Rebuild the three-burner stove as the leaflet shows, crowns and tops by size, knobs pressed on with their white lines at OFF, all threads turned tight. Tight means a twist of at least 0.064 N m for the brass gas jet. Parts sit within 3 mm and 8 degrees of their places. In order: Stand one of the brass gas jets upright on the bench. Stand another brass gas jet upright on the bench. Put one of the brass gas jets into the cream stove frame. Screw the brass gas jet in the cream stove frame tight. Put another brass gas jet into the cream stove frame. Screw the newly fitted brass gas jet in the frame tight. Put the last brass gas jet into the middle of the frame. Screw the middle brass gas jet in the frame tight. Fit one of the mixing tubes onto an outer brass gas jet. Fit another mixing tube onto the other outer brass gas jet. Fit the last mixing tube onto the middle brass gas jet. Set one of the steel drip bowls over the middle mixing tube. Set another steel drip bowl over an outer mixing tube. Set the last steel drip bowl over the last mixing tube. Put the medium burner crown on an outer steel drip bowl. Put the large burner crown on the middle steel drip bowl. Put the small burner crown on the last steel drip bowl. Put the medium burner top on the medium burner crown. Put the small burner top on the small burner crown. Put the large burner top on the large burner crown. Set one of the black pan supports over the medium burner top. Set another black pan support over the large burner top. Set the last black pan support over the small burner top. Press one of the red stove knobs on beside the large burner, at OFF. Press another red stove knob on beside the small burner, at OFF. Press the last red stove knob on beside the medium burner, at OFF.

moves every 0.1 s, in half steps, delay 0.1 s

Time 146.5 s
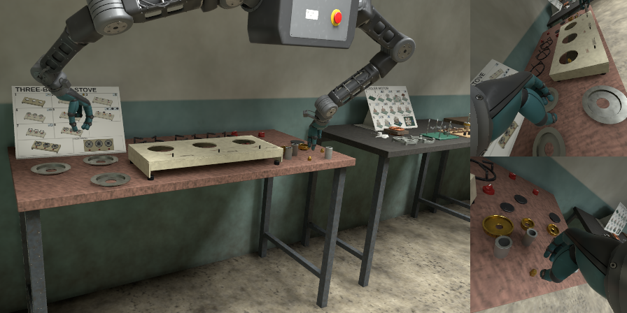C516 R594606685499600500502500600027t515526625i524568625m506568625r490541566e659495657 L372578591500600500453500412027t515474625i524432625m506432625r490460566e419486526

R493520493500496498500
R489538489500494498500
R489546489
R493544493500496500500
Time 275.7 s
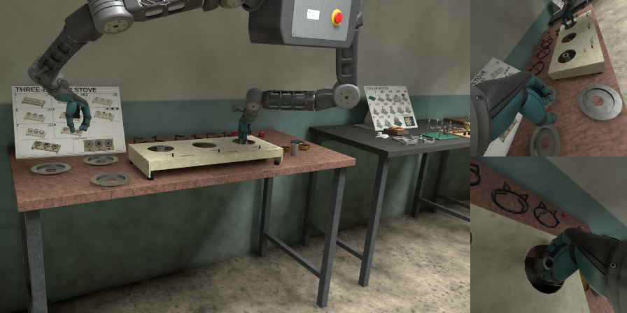C516 R517603679501600501485499599026t515525624i524565625m506566625r490543556e609541636 L371578586500600500455500411027t515474625i523432625m506432625r490460566e420485522

Rt500495500i500505500m500505500
Rt500493500i500510500m500509500r500499504
Rt500496500i499507500m500506500r500498506
Rt500499500r500497507
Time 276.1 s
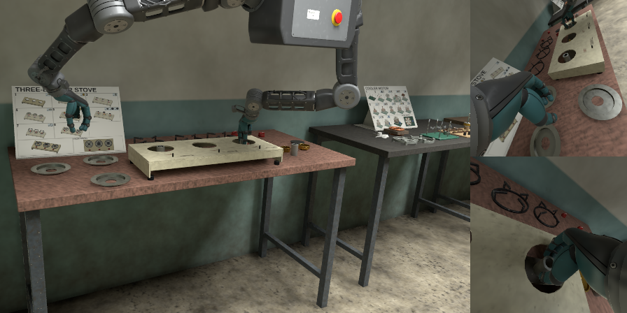C516 R517603679501600501485499599038t515519624i524572625m506572625r490542558e609541636 L372578586500600500455500411027t515474625i524432625m506432625r490460566e420485522

R500496500t500498500i500504500m500503500r500499505
R500476500i500503500r500500504e505498509
R506456503
R532456512500502500500
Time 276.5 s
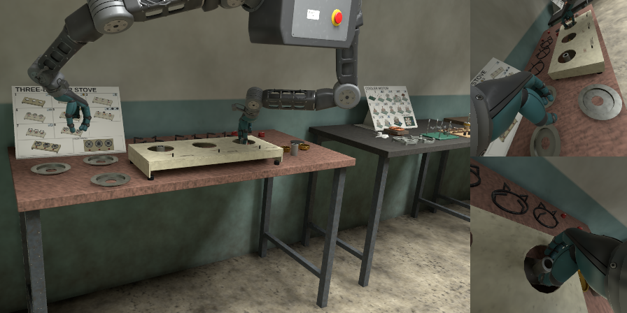C516 R517599679501600501485499599045t515517624i524577625m506576625r490540565e610540637 L371578586500600500455500411027t515474625i524432625m506432625r490460566e420485522

R563472521500506500500t500501500
R590492526498508500500t500501500
R600500530500508500500
R605504534500508500500e588460510
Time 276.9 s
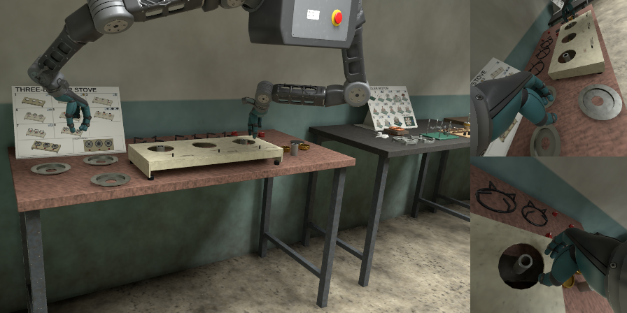C516 R532596684501600500489500599044t515517624i524577625m506577625r490540566e623536637 L372578586500600500455500411027t515474625i524432625m506432625r490460566e420485522

R604504532500508500500e586454512
R605506534500508500500
R604506532500508500500
R604506532500508500500
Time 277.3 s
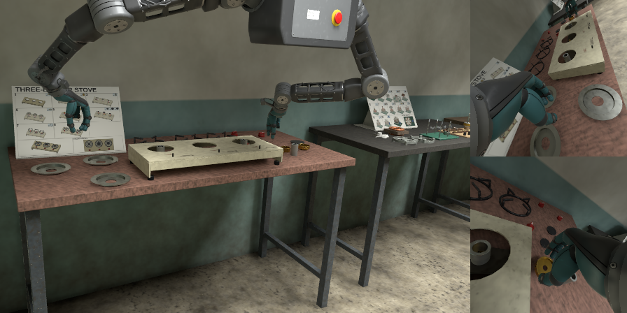C516 R550597690500600501494499600044t515518624i524577625m506577625r490540566e636529639 L372578586500600500455500411027t515474625i524432625m506432625r490460566e420485522

R604504532500508502500
R604504532500508502500e566434510
R602504532500508500500e558434513
R586504528500506500500e544444511
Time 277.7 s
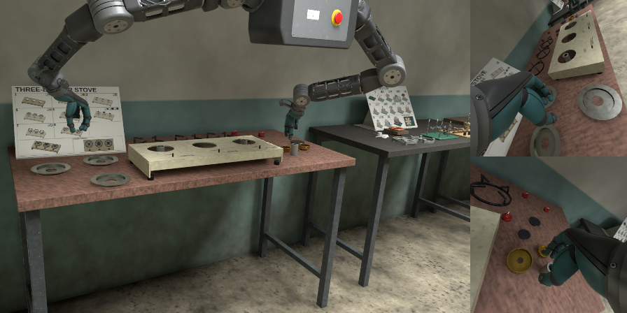C516 R571597696499600500499500600044t515518624i524577625m506577625r490540566e650517640 L372578586500600500455500411027t515474625i523432625m506432625r490460566e420485522

R563504519500504500500e529460505
R533502510
R513500505500502500500
hold
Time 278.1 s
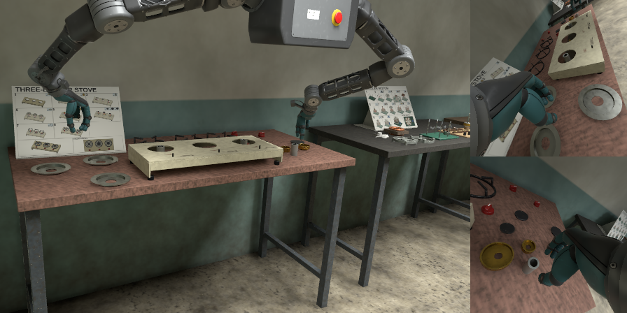C516 R582598700499600500502500600044t515518624i524577625m506577625r490540566e657508642 L372578586500600500455500411027t515474625i523432625m506432625r490460566e420485522

hold
R500500498
R492510501
R478526505500500498500
R470540505
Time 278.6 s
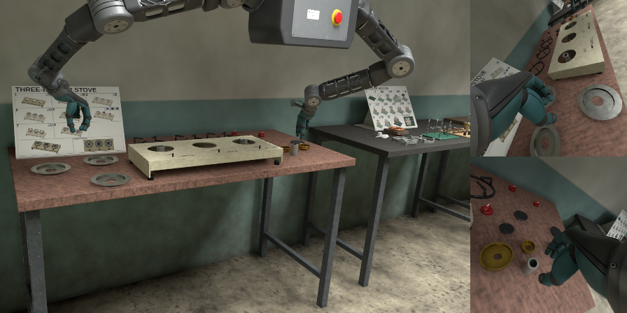C516 R582598700499600500502500600044t515518624i524577625m506577625r490540566e656509641 L372578586500600500455500411027t515474625i524432625m506432625r490460566e420485522

R472544505
R484544504
R494540503
R498530500
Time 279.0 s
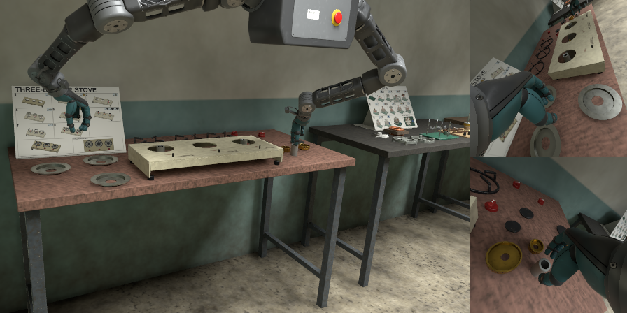C516 R577606701500600500502500600044t515518624i524577625m506577625r490540566e650517640 L371578586500600500455500411027t515474625i523432625m506432625r490460566e420485522

hold
R500504500
hold
Rt500505500i500495500m500495500
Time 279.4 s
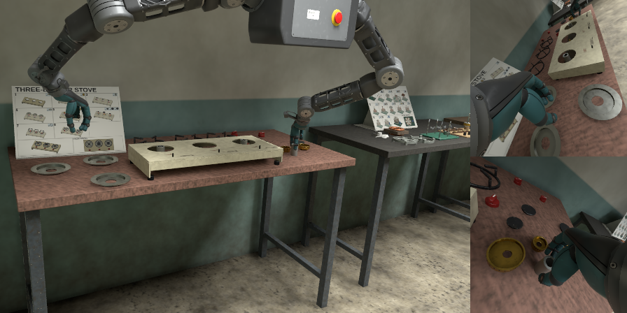C516 R577610701500600500502500600044t515518624i524577625m506577625r490540566e648519639 L372578586500600500455500411027t515474625i524432625m506432625r490460566e420485522

hold
Ri500495500m500495500
Rt500504500i500495500m500495500
Rt500504500i500495500m500495500
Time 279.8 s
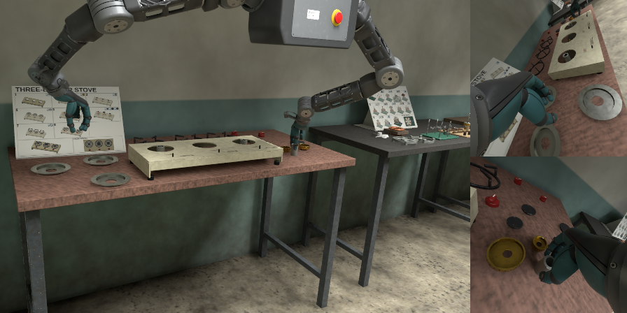C516 R577610701500600500502500600033t515522624i524571625m506571625r490540566e648519639 L372578586500600500455500411027t515474625i524432625m506432625r490460566e420485522

Ri500495500m500495500
Rt500504500i500495500m500494500
Rt499500500i500495500m500499500
Ri500497500
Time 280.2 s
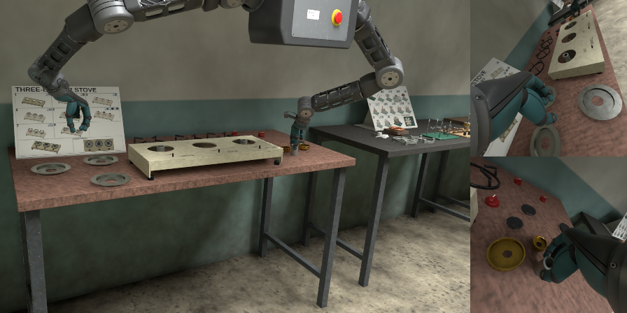C516 R577610701500600500502500600027t515524625i524565626m506567626r490540566e648519639 L372578586500600500455500411027t515474625i524432625m506432625r490460566e420485522

Rt500507498i499498499m500496498
Rt501515496i499496498m500493497r500500497
Rt501512498i499497499m500494498
R500486500t501512498i499495499r500500497
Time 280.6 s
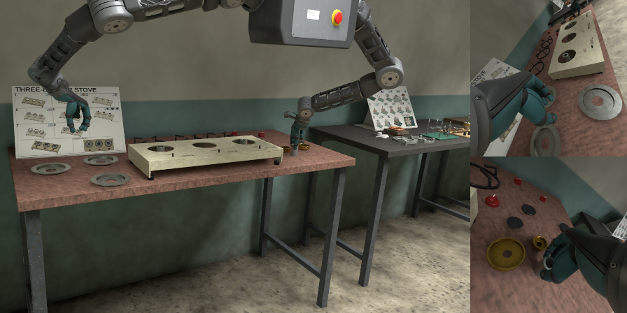C516 R577610701500600500502500600025t515526624i524565625m507566625r490540564e648519639 L372578586500600500455500411027t515474625i524432625m506432625r490460566e420485522

R500460500m499493498r500500497e518478514
R498430498t501512497i499494498
R492406497r500500497
R473404489500494500500r500501497
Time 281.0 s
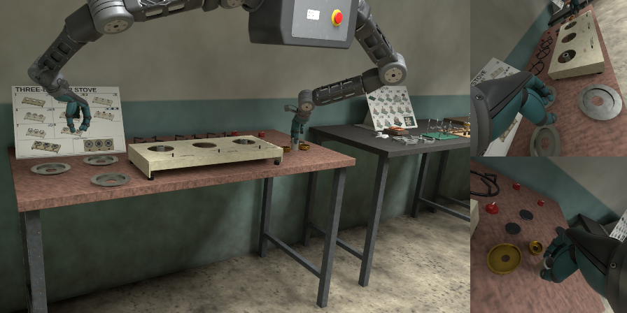C516 R576598701500600500502500600025t515526624i523565625m506566625r490541560e653514642 L372578586500600500455500411027t515474625i524432625m506432625r490460566e420485522

R451418480500486500500t501515496i499493498m500493497e507482523
R430442470500476500500t502516495m500492497r500501497e491500525
R411466460500470500500t502517495i499492498m500491497e474522521
R400484455498466500500r500501498
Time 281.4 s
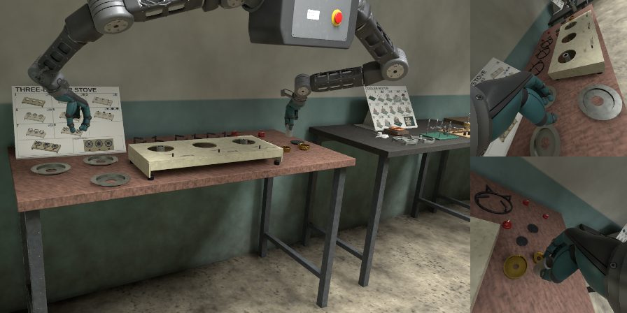C516 R566586696500600501491499600024t515526624i524565625m506566625r490542557e653512645 L372578586500600500455500411027t515474625i524432625m506432625r490460566e420485522

R396496454498466500500
R396498456500466500500t501516496r500501499
R396500454500466500500
R396500454500466500500
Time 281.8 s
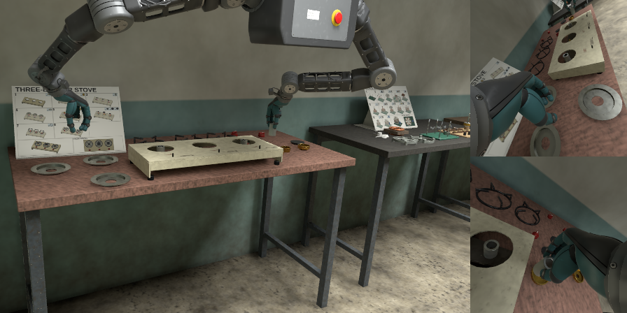C516 R545585687500600501468500595024t516526624i524565625m506566625r490543556e644521647 L372578586500600500455500411027t515474625i523432625m506432625r490460566e420485522

R396500454500468502500e435540510
R396498454500468502500
R398498456498466502500
R396500454498466500500
